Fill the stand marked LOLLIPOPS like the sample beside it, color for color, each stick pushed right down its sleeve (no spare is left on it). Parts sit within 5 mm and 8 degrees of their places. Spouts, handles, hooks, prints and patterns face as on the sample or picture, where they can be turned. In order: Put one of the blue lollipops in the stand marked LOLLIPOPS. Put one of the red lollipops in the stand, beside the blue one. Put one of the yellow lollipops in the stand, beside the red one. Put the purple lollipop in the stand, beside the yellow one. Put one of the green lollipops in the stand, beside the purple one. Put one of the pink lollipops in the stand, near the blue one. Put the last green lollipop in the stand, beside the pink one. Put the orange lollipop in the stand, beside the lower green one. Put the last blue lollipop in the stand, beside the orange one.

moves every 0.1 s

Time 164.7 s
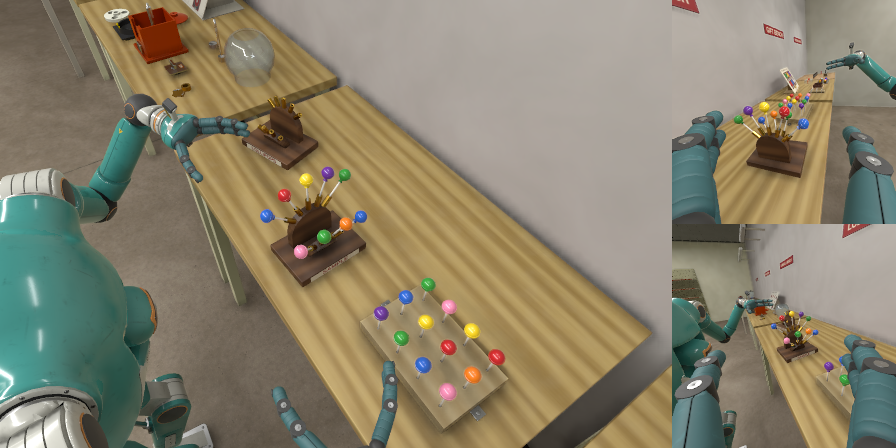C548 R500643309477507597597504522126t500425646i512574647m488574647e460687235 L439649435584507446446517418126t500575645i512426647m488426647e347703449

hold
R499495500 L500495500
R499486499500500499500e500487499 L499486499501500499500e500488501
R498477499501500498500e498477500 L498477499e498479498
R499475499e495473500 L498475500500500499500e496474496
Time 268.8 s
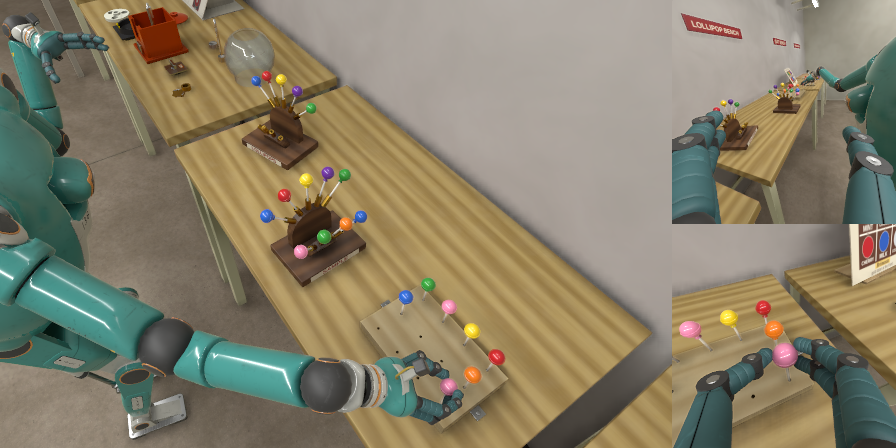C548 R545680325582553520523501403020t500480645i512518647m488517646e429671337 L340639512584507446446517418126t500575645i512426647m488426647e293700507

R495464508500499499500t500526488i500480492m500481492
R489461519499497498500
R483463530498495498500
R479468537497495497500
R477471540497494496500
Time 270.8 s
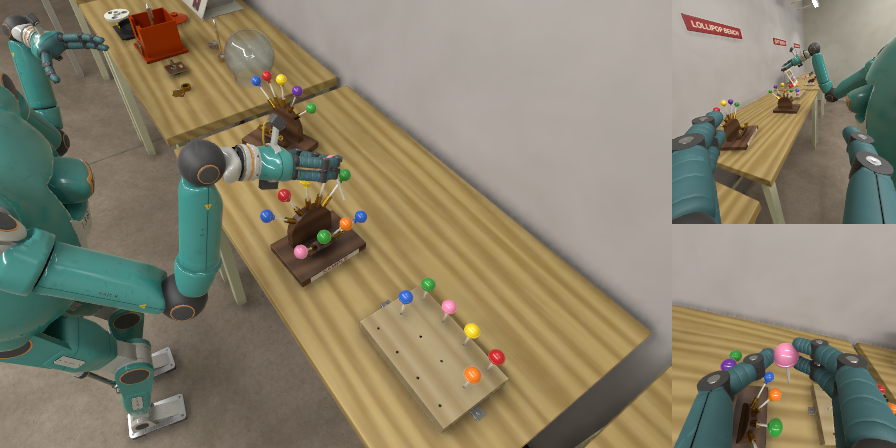C548 R494633413581537544556468424017t500482645i512517646m488517646e426680367 L340639512584507446446517418126t500575645i512426647m488426647e293700508

R473492547496494496500
R473494547496493496500
R472496547497492496500
R471497547497492496500
R471499547496493496500e496498519
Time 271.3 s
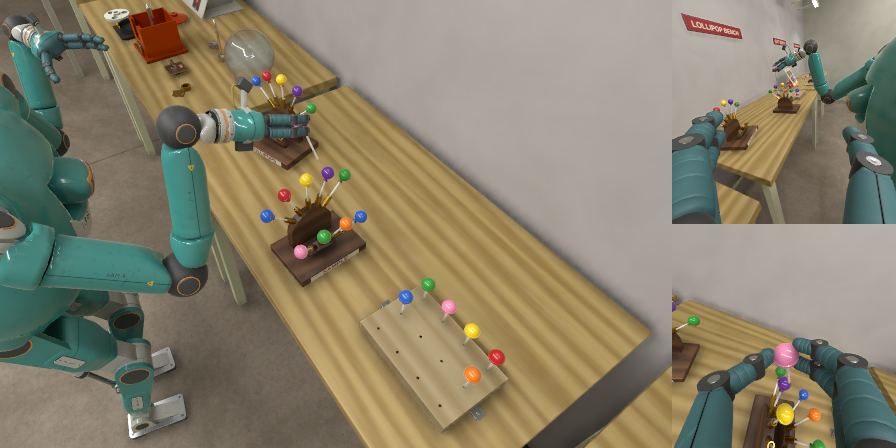C548 R478630438578534552562459434017t500482645i512517646m488517646e424679379 L340639512584507446446517418126t500575645i512426647m488426647e293700507

R471501547496493495500
R471503546496493495500
R470507546496493496500
R470509545496493496500
R469512545496493496500e490502516
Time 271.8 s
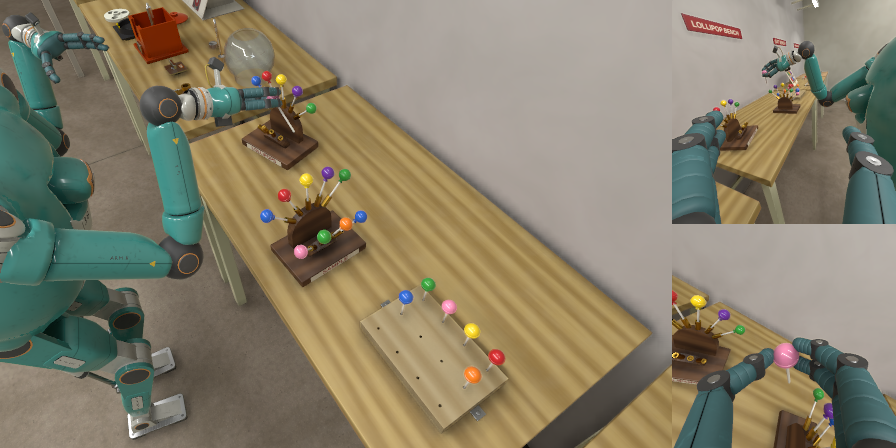C548 R462633463574532559566449445017t500482645i512517646m488517646e420679390 L340639512584507446446517418126t500575645i512426647m488426647e293700508

R469514544496493496500e490503514
R470518542497493496500e487505513
R470521541497493496500e486507512
R470524539496493496500e485507510
R470526538496493496500e485507509
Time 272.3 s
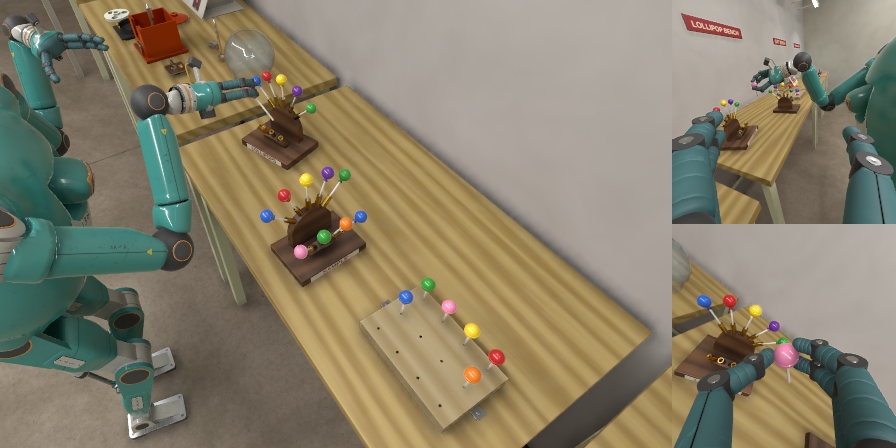C548 R445644485569530566568440457017t500482645i512517646m488517646e413682397 L340639512584507446446517418126t500575645i512426647m488426647e293700508

R470527538497494496500e485506509
R471530538497494496500e486506509
R471529538496493496500e486505510
R472530537496493496500e486503511
R473530537497494496500e486502511
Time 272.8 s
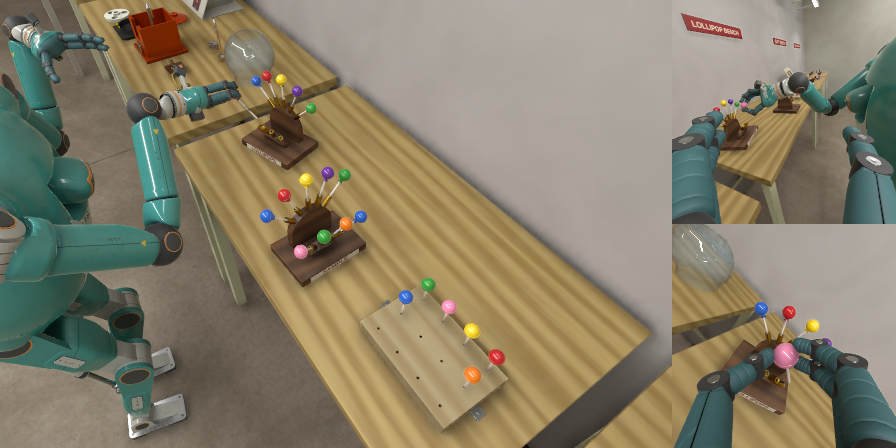C548 R429659505564530571567432469017t500482645i512517646m488517646e405685402 L340639512584507446446517418126t500575645i512426647m488426647e293700507

R476531535497494497500e487501511
R482529529497494497500e490500508
R489525522498495498500e494500505
R499518511499497499500
R505512503
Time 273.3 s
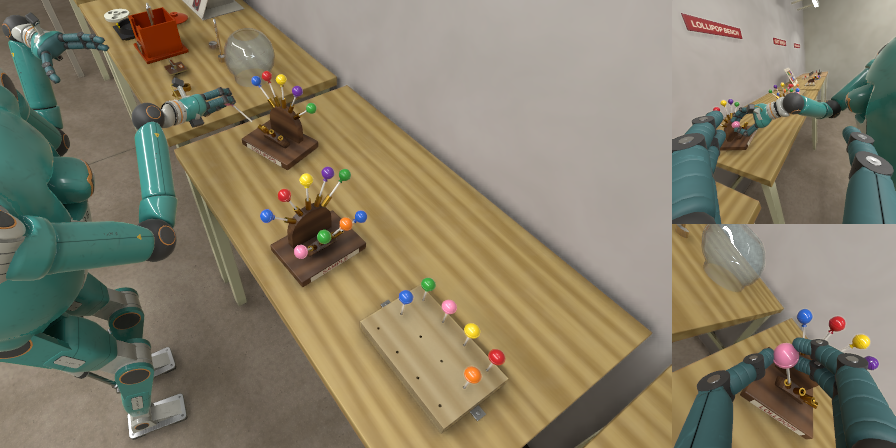C548 R423672516559530575566428476017t500482645i512517646m488517646e400685405 L340639512584507446446517418126t500575645i512426647m488426647e293700507

R506506500
R504504499
hold
hold
hold
R501501500
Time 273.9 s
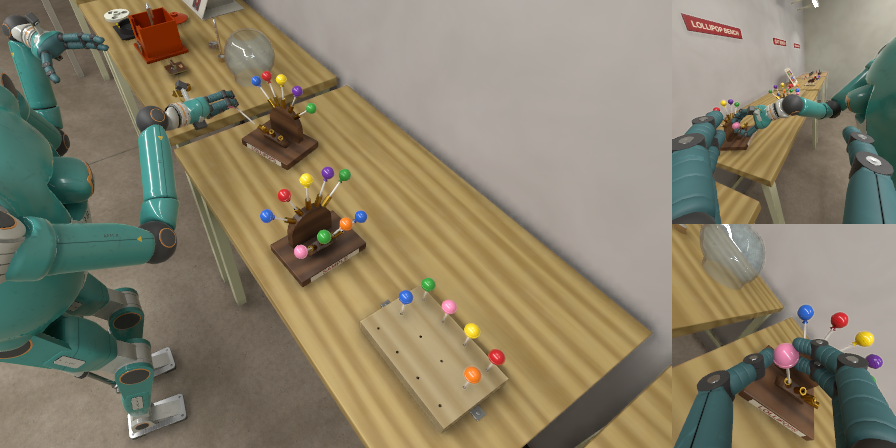C548 R424673516559530575566428476017t500482645i512517646m488517646e401686404 L340639512584507446446517418126t500575645i512426647m488426647e293700507

R502502499501499500500
R502502499502498500500
R501501499502498500500
R501501499502498500500
R502502499502498500500
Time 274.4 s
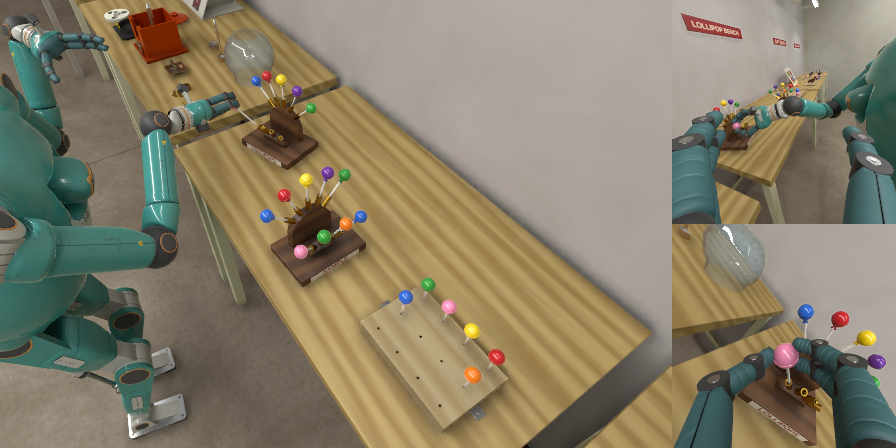C548 R425674516557527578567429476017t500482645i512517646m488517646e402687402 L340639512584507446446517418126t500575645i512426647m488426647e293700507

R504504499502498500500
R506505499
R508507498501499500500
R509509498
R510510498
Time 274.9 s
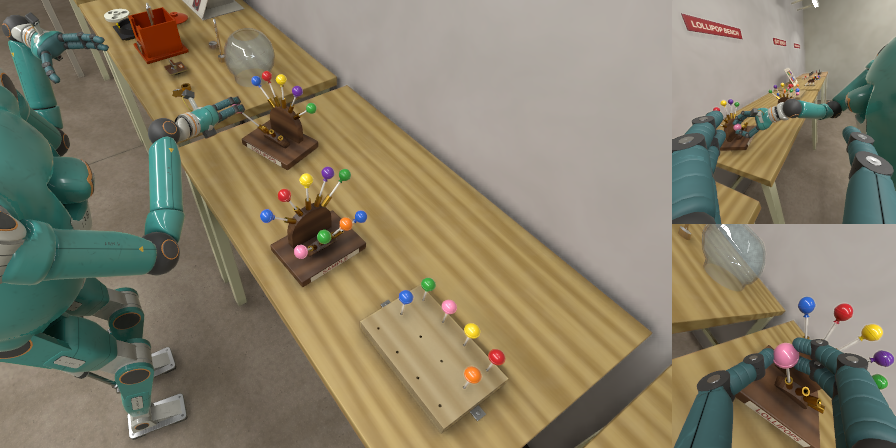C548 R428678515555526580567430476017t500482645i512517646m488517646e403688399 L340639512584507446446517418126t500575645i512426647m488426647e293700507

R511510498
R511509498
R510508499
R506505499
hold
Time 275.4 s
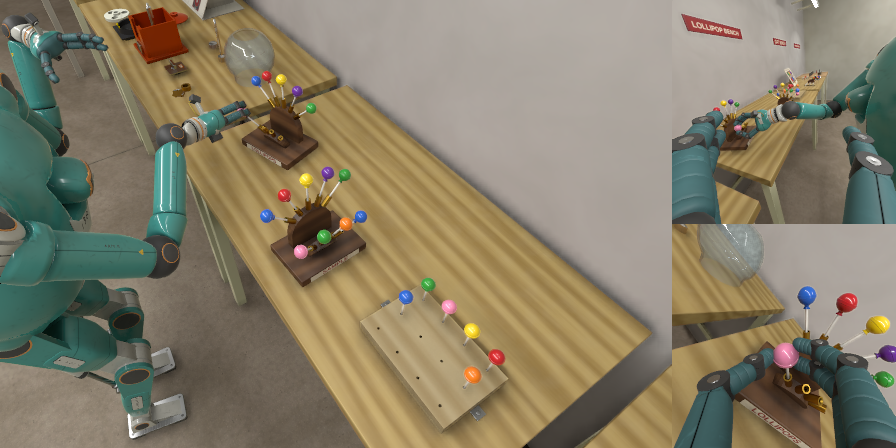C548 R431680515554525580567430476017t500482645i512517646m488516646e404689397 L339639512584507446446517418126t500575645i512426647m488426647e293700507

hold
R505505499
Rt500518492i500485494m500487495
Rt500506498i500495499m500495499
R504504499t500499500i500501500m500501500
R503503499t500498500i500502500m500502500
Rt500497500i500503500m500504500
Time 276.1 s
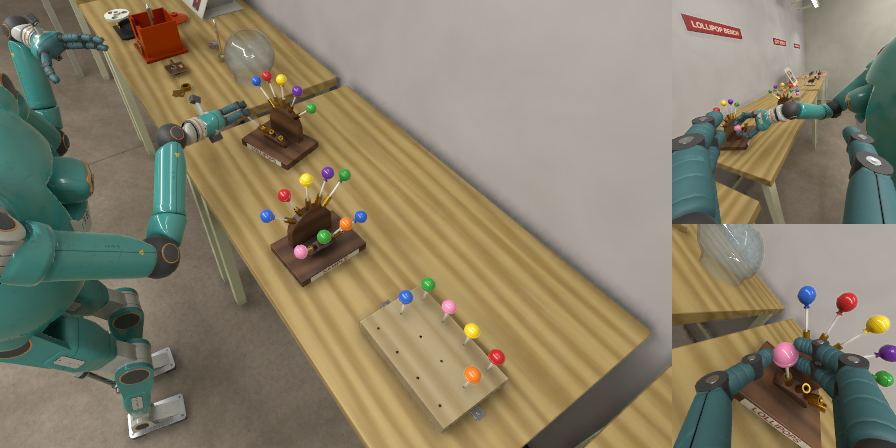C548 R431680515555525580567430476021t500480645i512519646m488518646e403689397 L340639512584507446446517418126t500575645i512426647m488426647e293700507

R501501500t500497500i500504500m500504500
R497497500t500491500i500509500m500509500e503497501
R492494496i500508500m500508500
R490492489t500494500
R493488481501502502500i500502500m500504500
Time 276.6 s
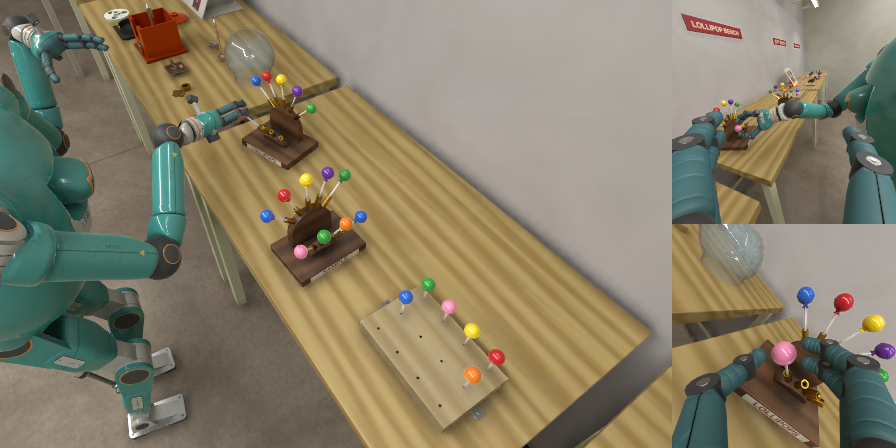C548 R429679512555526579567430476039t500471645i512528647m488527646e404690396 L340639512584507446446517418126t500575645i512426647m488426647e293700507

R501484474502504503500
R514480467503505504500e507504484
R524479462503507505500e511502481
R531478461504508506500e512501482
R534478462504509506500e511500484
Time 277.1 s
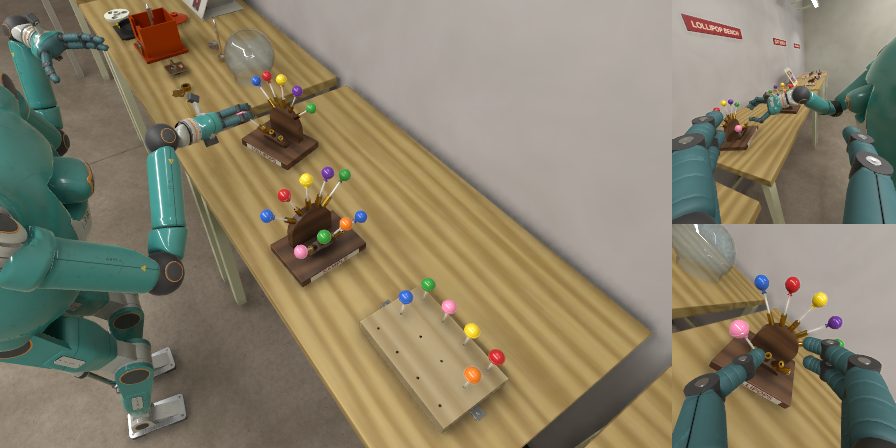C548 R438668495561527575570437466041t500470645i512528647m488529646e408692387 L340639512584507446446517418126t500575645i512426647m488426647e293700507

R536479463504509506500e511498485
R536479464504509506500e511496486
R537481464504508506500e512495487
R538481464504509506500e513494488
R538481465505509506500e513493490
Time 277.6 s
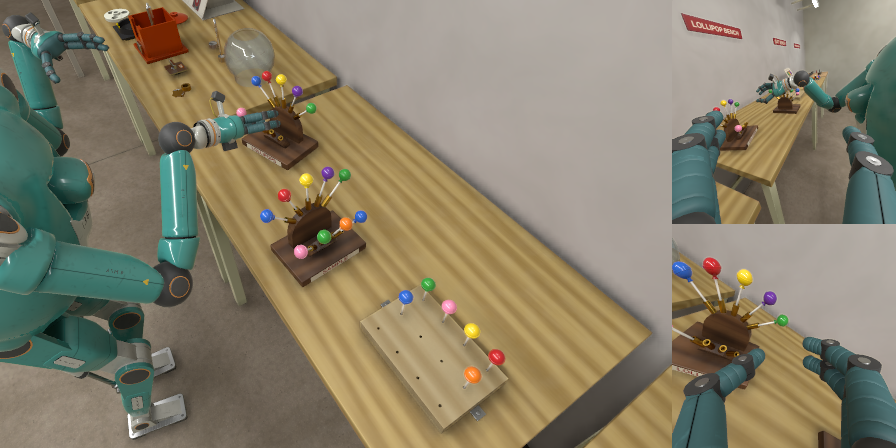C548 R458658475569529566570448450041t500470645i512528647m488529646e414690380 L340639512584507446446517418126t500575645i512426647m488426647e293700507

R538481465505509506500e513491490
R539482464504509506500
R538483464504508506500
R538486463504508507500
R538488462504509507500
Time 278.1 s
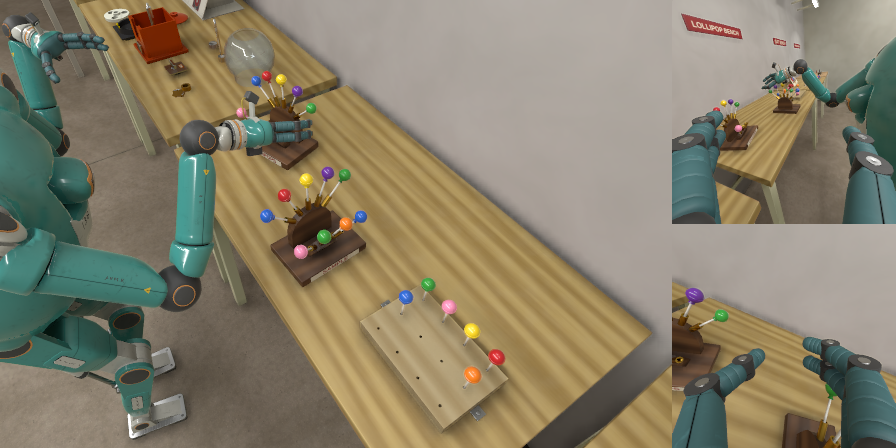C548 R480649456575533557567461436041t500470645i512528647m488529646e421685374 L340639512584507446446517418126t500575645i512426647m488426647e293700508

R537489462504509506500e512490487
R537492460504509506500e511490485
R537494459505509506500e509492485
R536497459505509506500e508493486
R535501457504509506500e507494485
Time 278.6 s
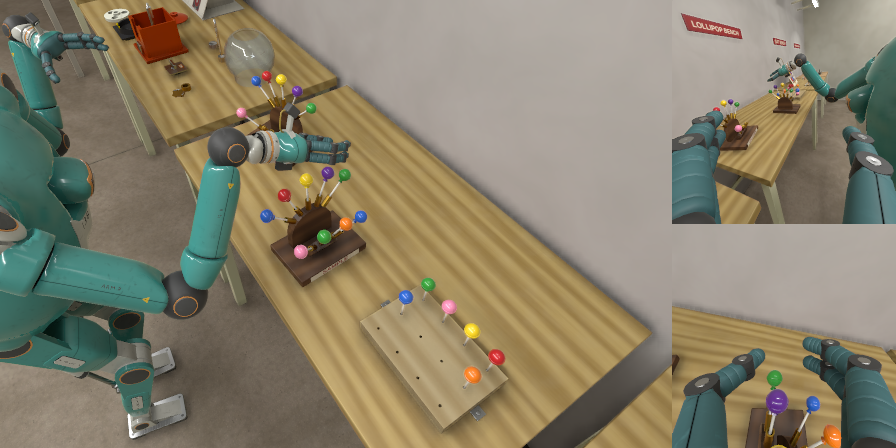C548 R500645435579538548559475423041t500470645i512528647m488529646e426680367 L340639512584507446446517418126t500575645i512426647m488426647e293700507

R534504457504508506500e505495485
R532508456504508506500e503496484
R531512456504508506500e502498483
R529516455504508505500
R527519456503508505500
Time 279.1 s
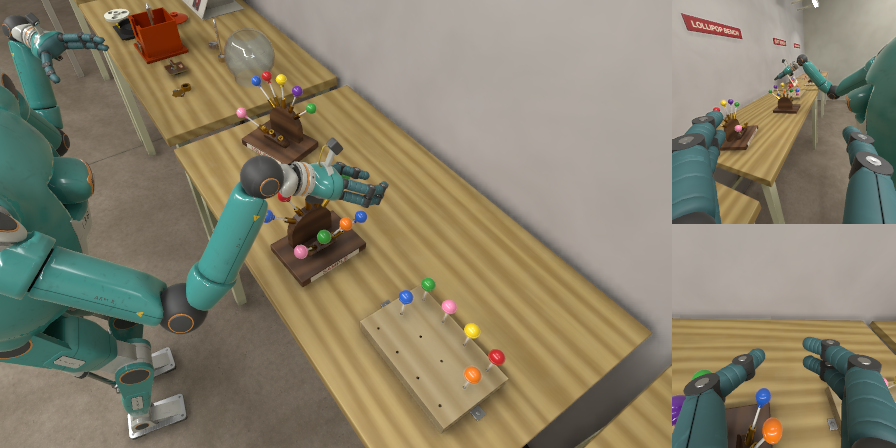C548 R518651411581544539549487414041t500470645i512528647m488529646e428678358 L340639512584507446446517418126t500575645i512426647m488426647e293700507

R525521456503508505500
R525524457503507505500
R525527458503507505500
R526527460503507504500
R526531462503506504500
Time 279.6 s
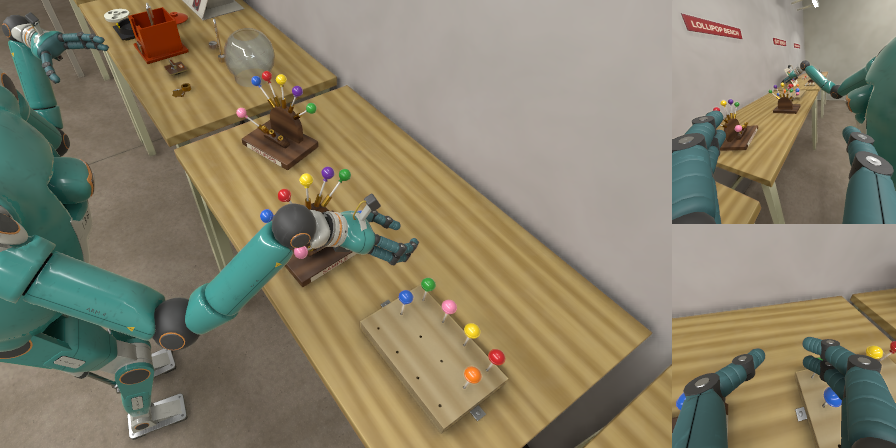C548 R532664388581550531538496408041t500470645i512528647m488529646e427679351 L340639512584507446446517418126t500575645i512426647m488426647e293700508

R525533467503506504500
R523535477502505503500
R519534489501503502500
R513527498
R508519501
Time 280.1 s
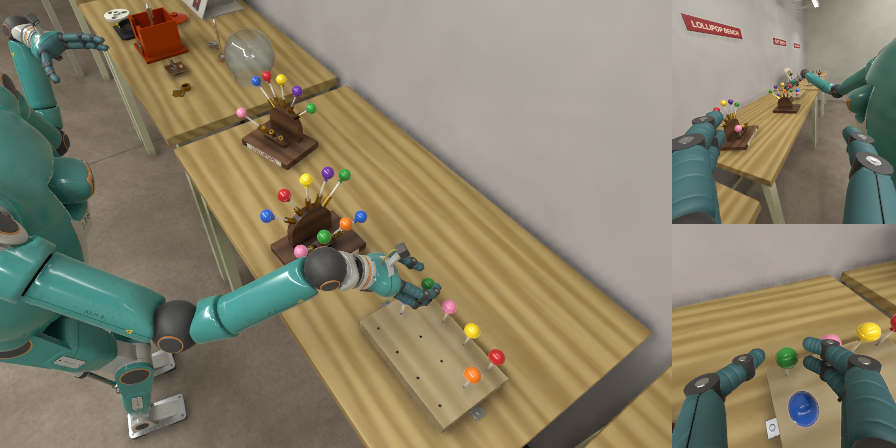C548 R543681378580553527532501405041t500470645i512528647m488529646e428678350 L340639512584507446446517418126t500575645i512426647m488426647e293700508

R504511502
R502506501
hold
hold
hold
R500501500t500504500i500495500m500496500
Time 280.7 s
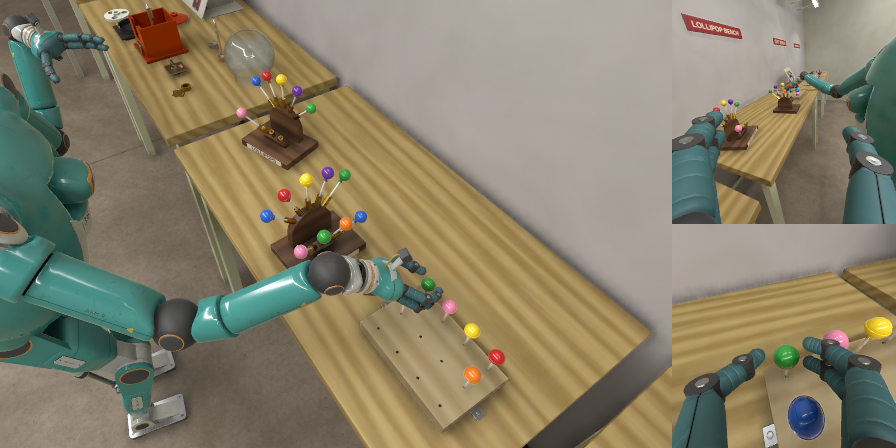C548 R544685379580553527532500405041t500470645i512528647m488529646e428678351 L340639512584507446446517418126t500575645i512426647m488426647e293700508

R500502500
Rt500504500i500495500
R500501500t500504500i500495500m500496500
Rt500504500i500495500m500496500
Rt500504500i500495500
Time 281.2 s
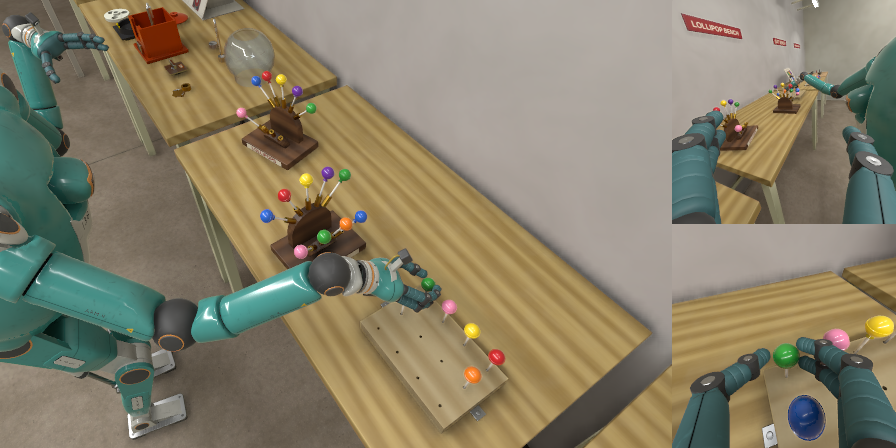C548 R544685379580553527532500405028t500477645i512521647m488523646e428679351 L340639512584507446446517418126t500575645i512426647m488426647e293700508

Rt500504500i500495500m500496500
R500499500t500504500i500495500m500496500
R500491500t500504500i500495500
R499480500t500499500i500500499m500496500
R497471503500499499500i500500499m500496500e506490496
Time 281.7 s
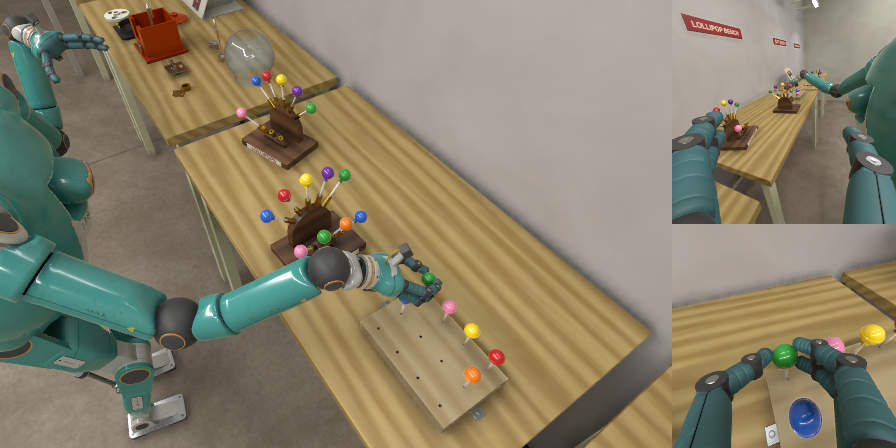C548 R544680379580553527532501405022t500478646i512518647m488519646e429677351 L340639512584507446446517418126t500575645i512426647m488426647e293700508

R494467508500498499500t500506498i500494498m500497499
R489464520499495498500t500517494i500487496m500492497
R483465531499492497500t500518494m500492497
R479467539499490496500t500517493i500487495m500490496
R478470542499489496500t500517493i500485495m500488496
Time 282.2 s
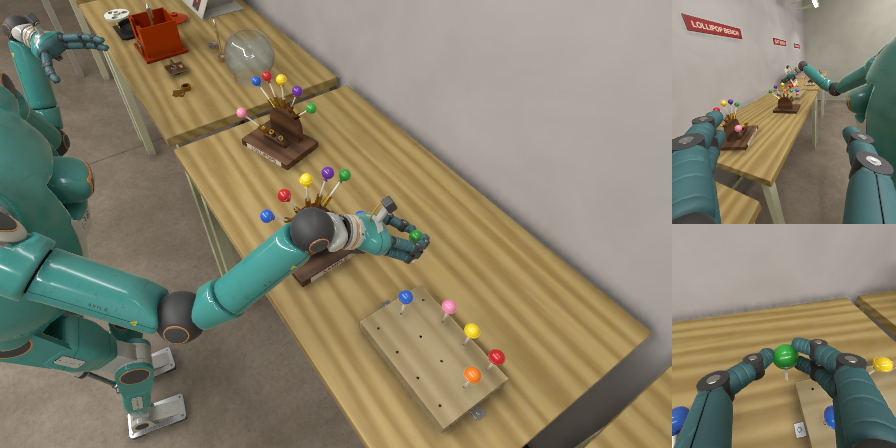C548 R536661393579549537543497410018t500482645i512516646m488518646e430674353 L340639512584507446446517418126t500575645i512426647m488426647e293700507

R477472544499489495500
R476474544498489495500
R476476544498489495500
R477476545499488496500
R476478545499488496500
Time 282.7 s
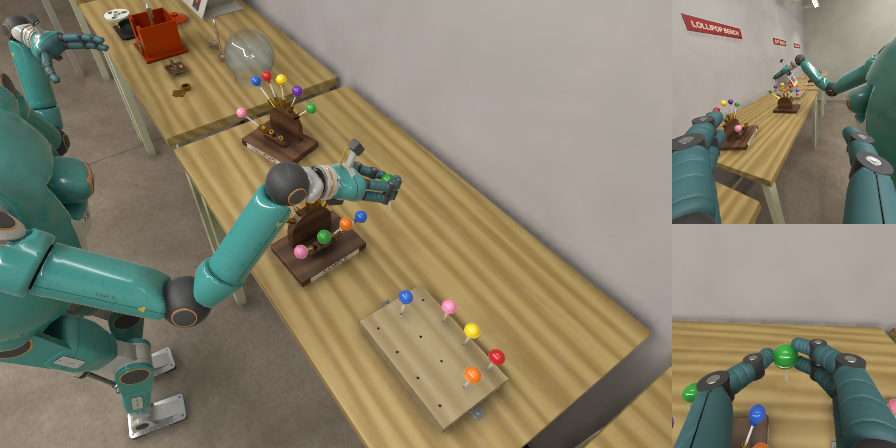C548 R522647417574544551561490421018t500482645i512516647m488517646e431673360 L340639512584507446446517418126t500575645i512426647m488426647e293700507

R474480545499488495500
R472482545498488495500e502497513
R470484545498488495500e501497512
R468488544499487495500
R467491543499487495500
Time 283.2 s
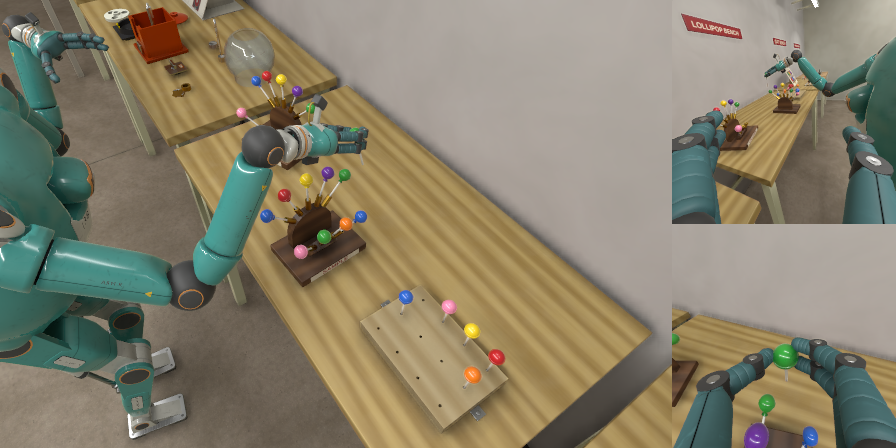C548 R506639441564538566575482437018t500482645i512516647m488517646e432672368 L340639512584507446446517418126t500575645i512426647m488426647e293700507

R465495543499487495500
R463497542499487494500
R461501540498487494500
R461504538498488495500
R460507537499488495500
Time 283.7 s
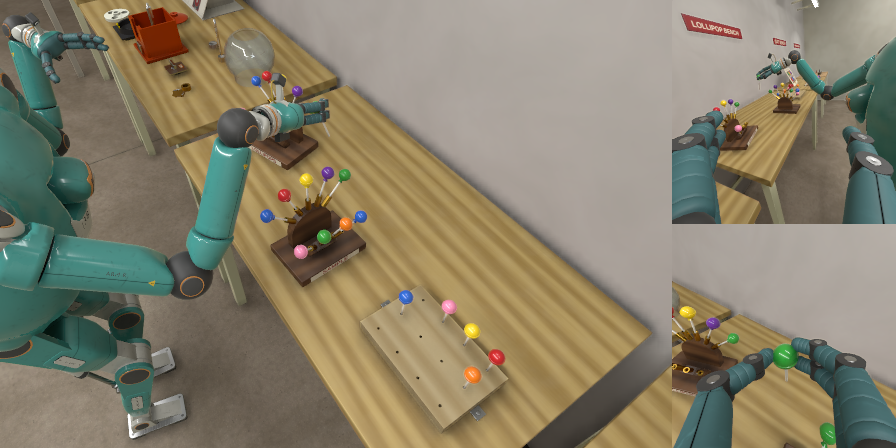C548 R484639463552534578585472456018t500482645i512516647m488517646e428675375 L340639512584507446446517418126t500575645i512426647m488426647e293700507

R459511536499488495500
R458514533498488495500
R457516532498488495500
R457517532499488495500
R457519531499488496500
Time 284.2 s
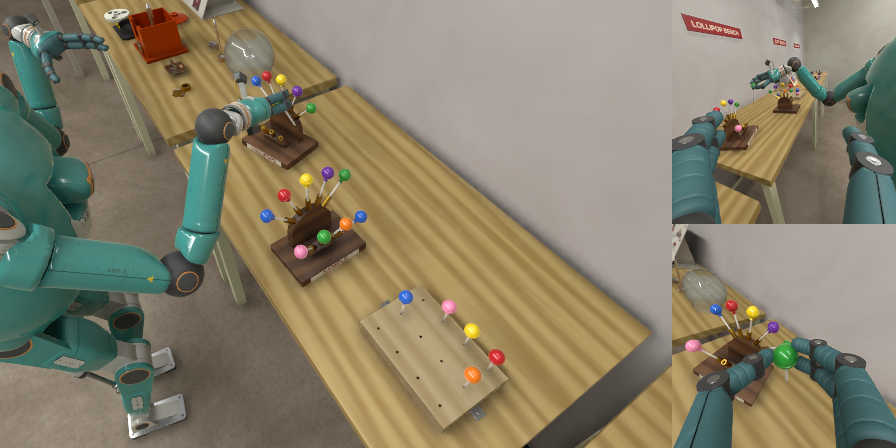C548 R461647480537532587590463476018t500482645i512516647m488517646e421682381 L340639512584507446446517418126t500575645i512426647m488426647e293700507

R457520531498488496500
R458520531498489495500e490508507
R460522532499489495500
R462523531499489496500
R468523527499490496500
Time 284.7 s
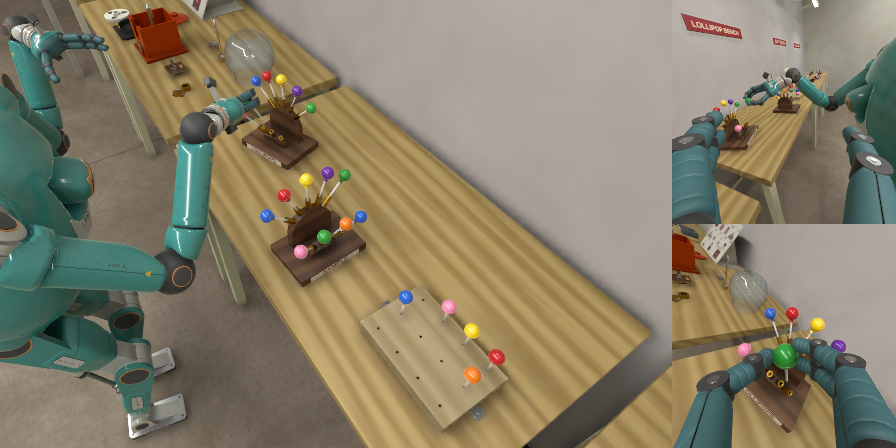C548 R438658497521532592589455495018t500482645i512516647m488517646e415687385 L340639512584507446446517418126t500575645i512426647m488426647e293700507

R477522522499492497500
R491518514499496498500
R500513507t500516494i500484494
R503508502500499500500
R502505501
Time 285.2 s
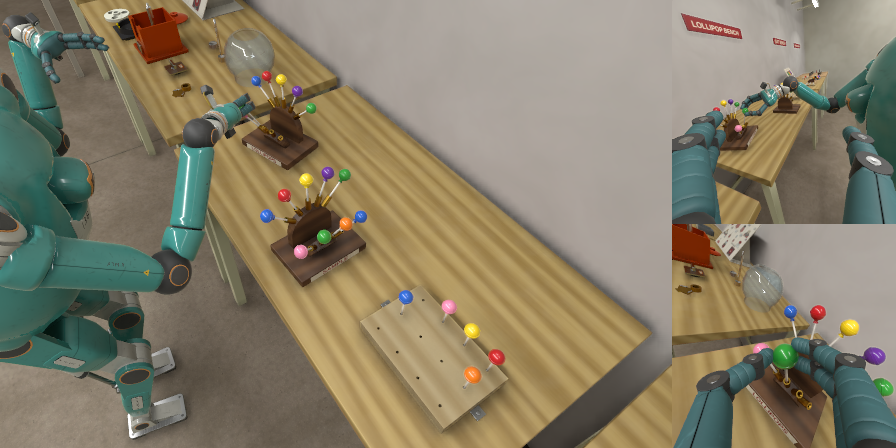C548 R435666502516532593588453501018t500481645i512516647m488517646e412688387 L340639512584507446446517418126t500575645i512426647m488426647e293700507

hold
hold
R500500500
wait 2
R501503501501500500500
R502505501502499499500
R504508502
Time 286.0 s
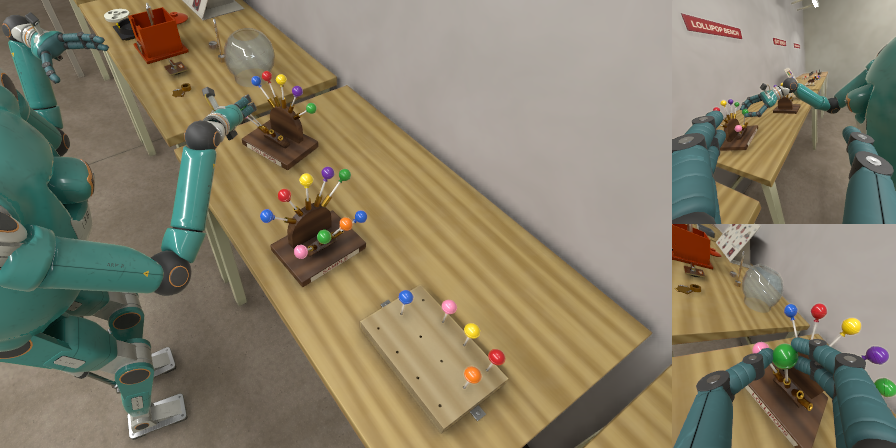C548 R435667503516531594588452501018t500481645i512516646m488517646e412689386 L340639512584507446446517418126t500575645i512426647m488426647e293700507

R505509502
R505510503501500500500
R506511502
R506512502
R507513503t500517493i500484493
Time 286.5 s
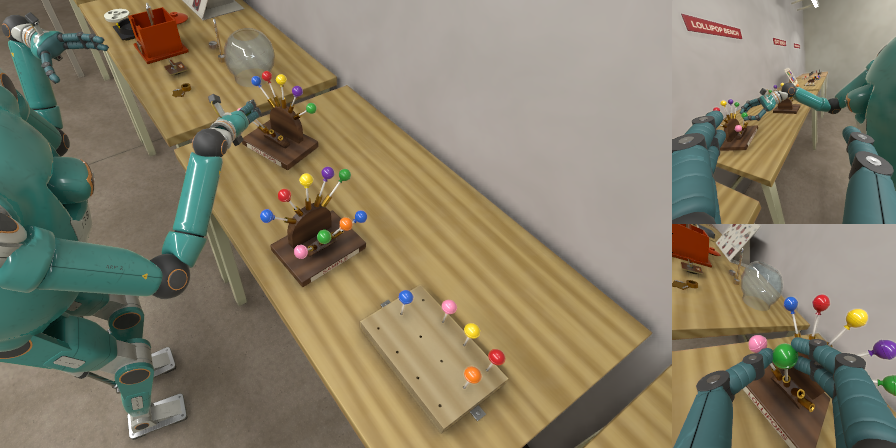C548 R438672504515529594588452501018t500481645i512516646m488517646e411690385 L340639512584507446446517418126t500575645i512426647m488426647e293700507

R508513503t500520492i500482492m500486495
R507511503t500522490i500480491m500485494
R505508501t500523489i500479490m500484493
hold
Rm500485494
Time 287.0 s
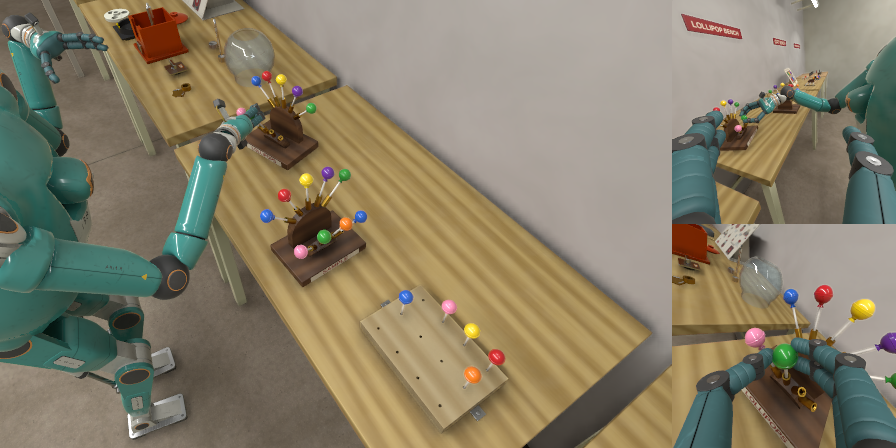C548 R439675505515529595588452501017t500481645i512515646m488516645e411690385 L339639511584507446446517418126t500575645i512426647m488426647e293700507

hold
Rt500518493i500484494m500489496
R503504501t500506498i500494498m500496499
Rt500499500i500501500m500501500
R502503500t500498500i500502500m500502500
Rt500497500i500503500m500503500
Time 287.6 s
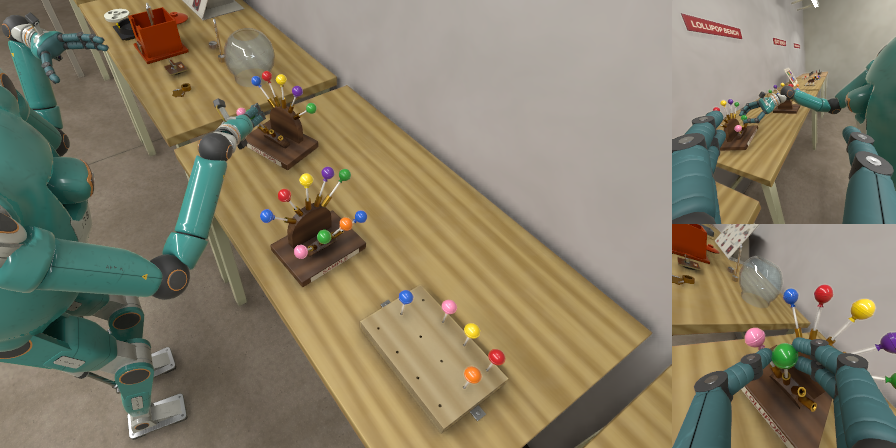C548 R440675505515529594588452501022t500479645i512518646m488518646e411690385 L340639512584507446446517418126t500575645i512426647m488426647e293700507

R501502500t500496500i500504500m500504500
R500499499t500491500i500511500m500509500
R497493492i500511500m500508501
R496490484t500495500i500507500
R502486473500503501500
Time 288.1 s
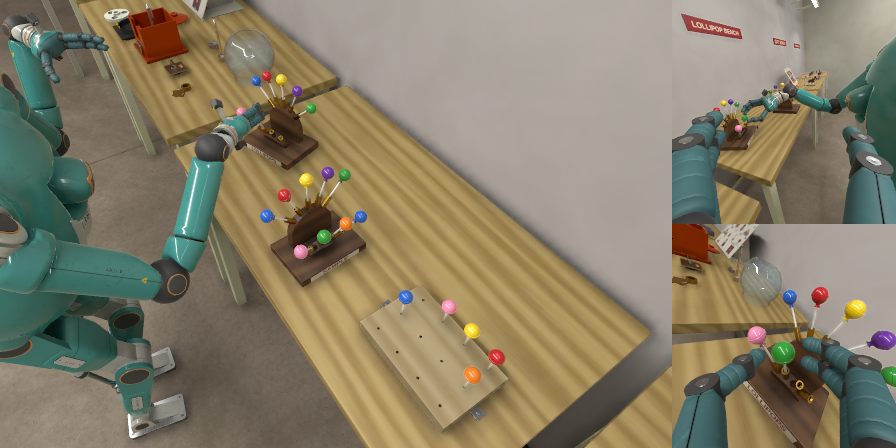C548 R439672500516530594588452500040t500470645i512529646m488527647e411691383 L340639512584507446446517418126t500575645i512426647m488426647e293700508

R509482464501507502500m500502500
R518479459502510503500
R525480459502512504500
R529480459502513505500
R531481461502514505500
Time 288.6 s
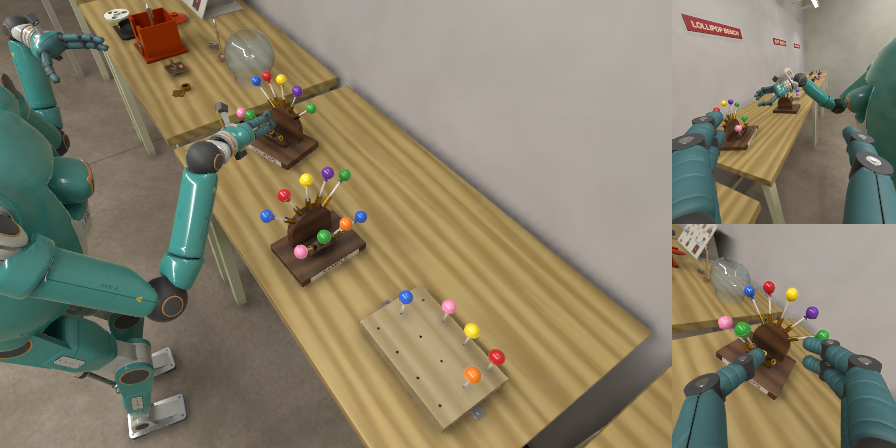C548 R452661478533529590589459481041t500470645i512529646m488528646e412694373 L340639512584507446446517418126t500575645i512426647m488426647e293700507

R533482462503515505500e506498489
R534482462503515505500e507497490
R535483462502515505500e507495493
R535482463502515505500
R536483463503515505500
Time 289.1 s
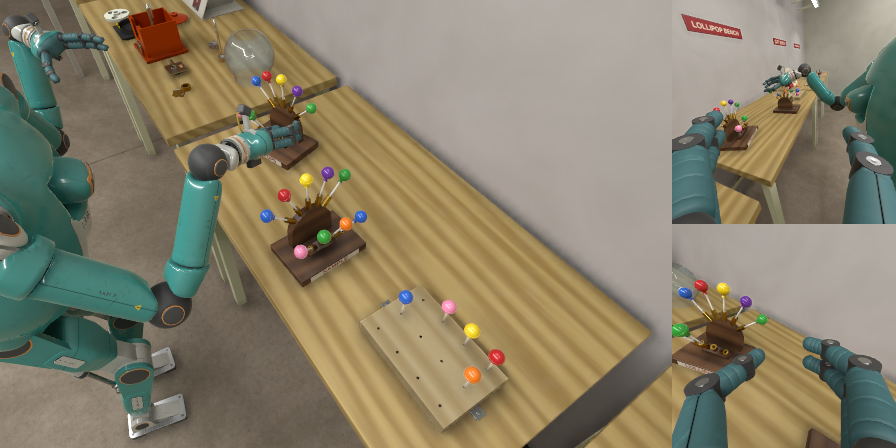C548 R471652458554529579584469455041t500470645i512529646m488528646e415691369 L340639512584507446446517418126t500575645i512426647m488426647e293700508

R535485463503515505500
R535486462502516505500
R535488461502516505500
R534491460502515504500
R533492458503515504500
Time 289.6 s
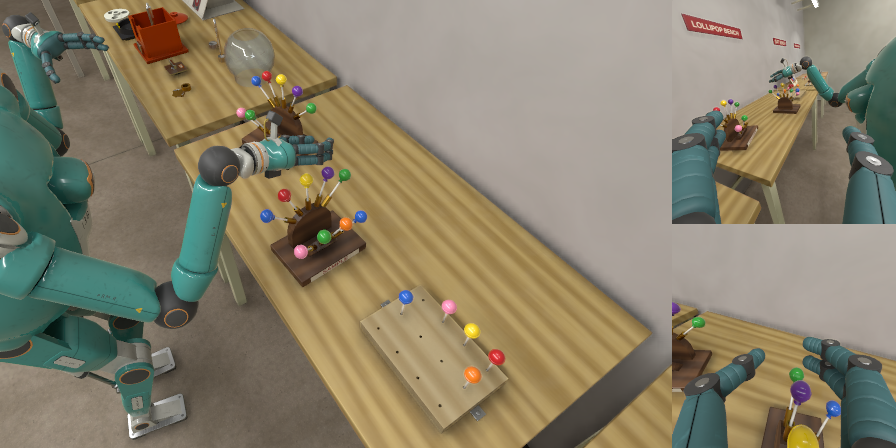C548 R491646437571531563570478432041t500470645i512529646m488528646e420687367 L340639512584507446446517418126t500575645i512426647m488426647e293700507

R532495458503514505500e509492489
R532497457502514505500
R531500456502514505500
R530502455502514504500
R530504455502514504500
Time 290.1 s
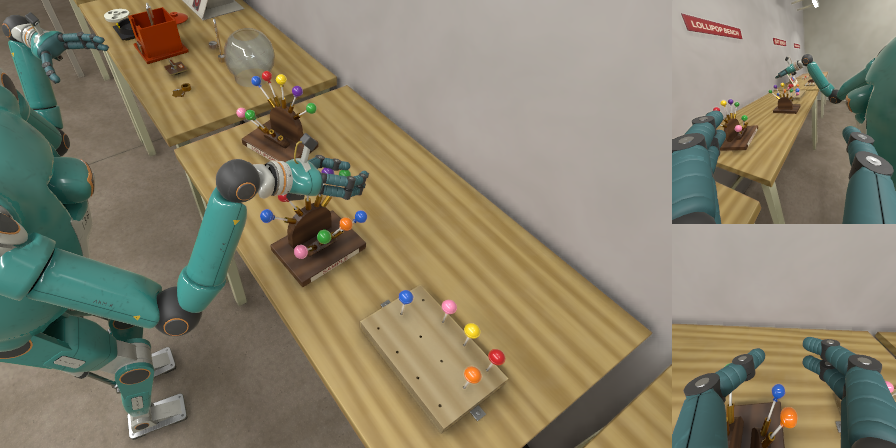C548 R508645413582536545552487415041t500470645i512529646m488528646e424684361 L340639512584507446446517418126t500575645i512426647m488426647e293700508

R529506454502514504500
R527507454502513504500
R526510454502512504500e503496485
R525512453502512504500e502496485
R524514453502512504500e501497487
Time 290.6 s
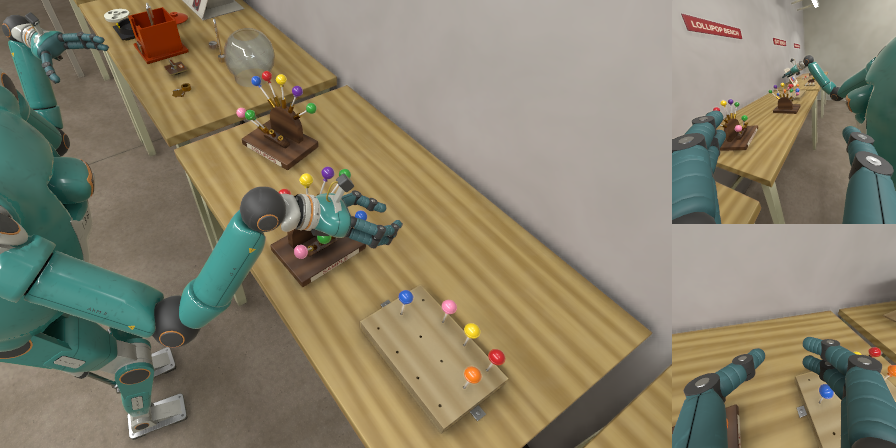C548 R523651388587541526532493405041t500470645i512529646m488528646e426682354 L340639512584507446446517418126t500575645i512426647m488426647e293700508

R523515454502511503500e501497488
R523517454502511503500e501497488
R522517454501511504500e502496489
R522518454501511504500e503494490
R523519455502511503500e504493490
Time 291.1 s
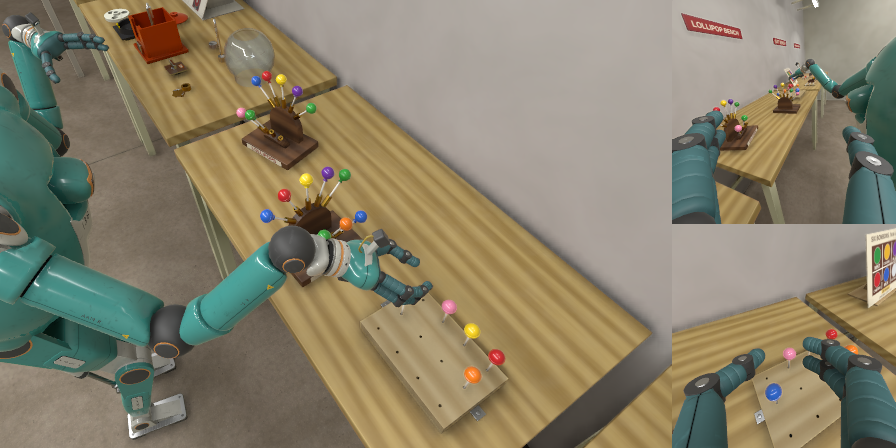C548 R536660363588547510513498401041t500470645i512529646m488528646e427679348 L340639512584507446446517418126t500575645i512426647m488426647e293700507

R523519455502511503500
R523521456502510503500
R524521456502510503500
R524524459501510503500
R524525462501509503500
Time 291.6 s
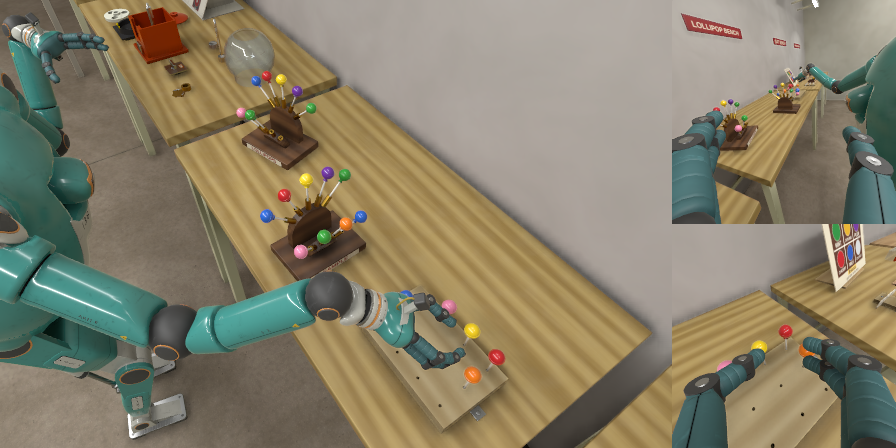C548 R549672340585552496494501400041t500470645i512529646m488528646e430673344 L340639512584507446446517418126t500575645i512426647m488426647e293700508

R522527472501507502500
R519526482500504501500
R514522492
R510517497
R506510500
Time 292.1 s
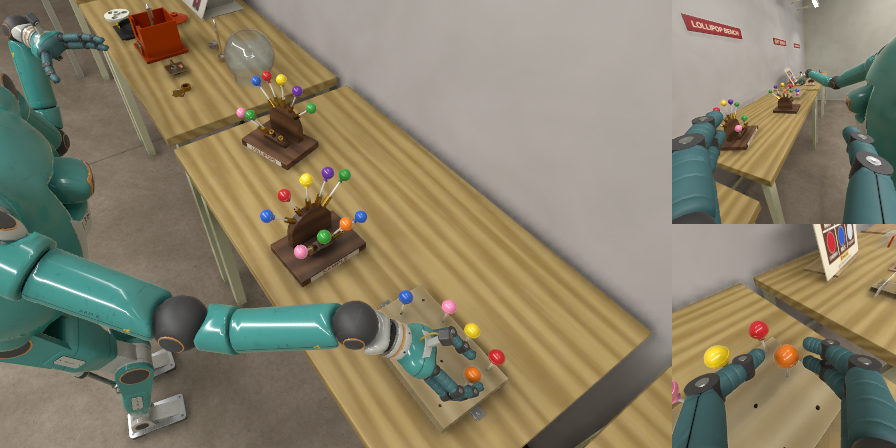C548 R557684333584553492489501401041t500470645i512529646m488528646e435665345 L340639512584507446446517418126t500575645i512426647m488426647e293700508

R503506500
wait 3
R500500501
hold
R500500501
R500500501
